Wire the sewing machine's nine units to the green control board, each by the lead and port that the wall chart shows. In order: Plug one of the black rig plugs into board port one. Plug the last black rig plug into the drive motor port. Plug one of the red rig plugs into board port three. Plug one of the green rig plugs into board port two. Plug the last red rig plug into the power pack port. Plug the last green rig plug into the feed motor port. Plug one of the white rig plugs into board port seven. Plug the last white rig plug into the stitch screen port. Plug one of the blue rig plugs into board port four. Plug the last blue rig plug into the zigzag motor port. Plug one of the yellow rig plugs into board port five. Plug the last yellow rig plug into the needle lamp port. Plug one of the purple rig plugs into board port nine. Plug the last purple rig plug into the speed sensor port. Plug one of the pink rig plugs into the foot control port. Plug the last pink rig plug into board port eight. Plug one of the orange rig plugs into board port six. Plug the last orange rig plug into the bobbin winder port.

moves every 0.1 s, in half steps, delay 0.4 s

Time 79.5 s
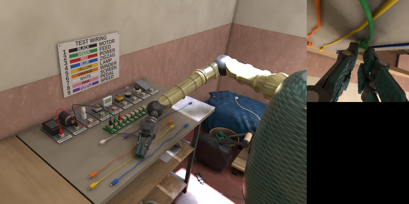C530 R495685457475550417596500471012e603617569

R494438517515492504500
R490432530525484507500e488422500
R485430538529482508500e492418499
R486434542531482508500e493420497
R488434542531482508500e489422492
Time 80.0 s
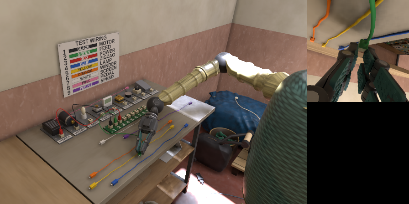C530 R495679458476552418596502472012e603613570

R488436540531480508500e488428490
R484434541532480510500e488430488
R484438541532482510500e492432487
R486438544532482510500e496432486
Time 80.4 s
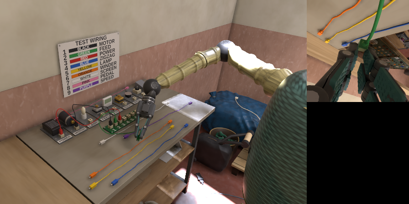C530 R492664467481567428598512486012e602596570

R486442546531482508500e494440485
R483444549531482508500e494444485
R481448549534482509500e494450485
R481450551532482510500
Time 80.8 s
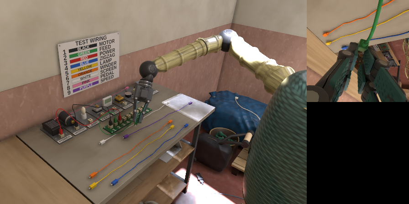C530 R489650476485581443598521504012e600581567

R482454555532482510500
R480458559531482508500
R478462562531482508500e496464486
R476464562532482510500e498468488
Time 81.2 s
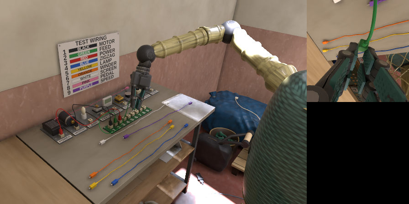C530 R485639487485591461594525522012e599570565

R477466564532482510500e501472490
R477470568534482509500e501476492
R478474570534482509500
R476474572532482510500
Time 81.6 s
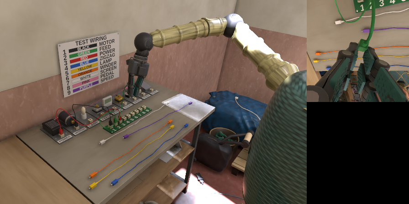C530 R481630500483597480589524540012e599561562

R474476570532482510500
R471478569532482510500e501488494
R469484567532482510500e497494496
R463498564532482510500e491498495
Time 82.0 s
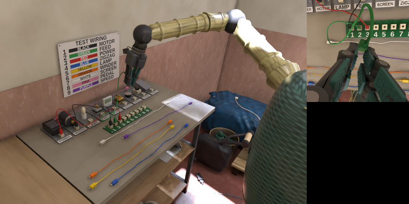C530 R476623515477597500580519556012e600555560

R454512559532482510500e481500493
R443538542527484508500e464512491
R435562525521486507500e450522489
R436582505513492504500e437532485
